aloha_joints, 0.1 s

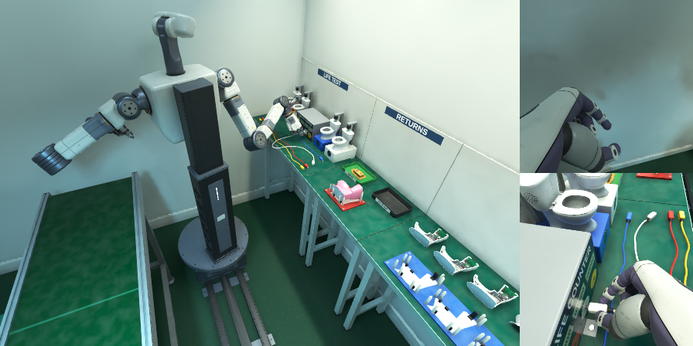R joints -31 8 78 112 -4 -105 140, -70 -659 44, 2 -58 -82, -91 33 -26, 0, tips 14 37 124, 18 58 125, 6 45 63, -10 43 56, -22 42 51. L joints -9 69 -12 131 67 -39 41, 399 203 125, -10 -57 -82, -98 17 0, 12, tips 15 -28 124, 15 -65 125, 6 -44 74, -10 -40 66, -22 -39 59. Torso joints 723. Base. Camera -1088 402 894, 63 -46 -63, -60 -80 -2
[-0.165, 1.210, -0.205, 2.282, 1.175, -0.683, 0.707, 0.12, 0.015, -0.028, 0.124, 0.015, -0.065, 0.125, 0.006, -0.044, 0.074, -0.010, -0.040, 0.066, -0.022, -0.039, 0.059, -0.540, 0.134, 1.361, 1.953, -0.069, -1.833, 2.437, 0.00, 0.014, 0.037, 0.124, 0.018, 0.058, 0.125, 0.006, 0.045, 0.063, -0.010, 0.043, 0.056, -0.022, 0.042, 0.051, 0.723, 0.000, 0.000, 0.000]

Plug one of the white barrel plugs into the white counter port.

[-0.164, 1.209, -0.206, 2.284, 1.172, -0.685, 0.710, 0.12, 0.015, -0.028, 0.124, 0.014, -0.066, 0.125, 0.006, -0.044, 0.075, -0.010, -0.041, 0.067, -0.021, -0.039, 0.060, -0.536, 0.141, 1.362, 1.945, -0.072, -1.835, 2.442, 0.00, 0.021, 0.065, 0.110, 0.022, 0.028, 0.110, 0.006, 0.045, 0.063, -0.010, 0.043, 0.056, -0.022, 0.042, 0.051, 0.723, 0.000, 0.000, 0.000]
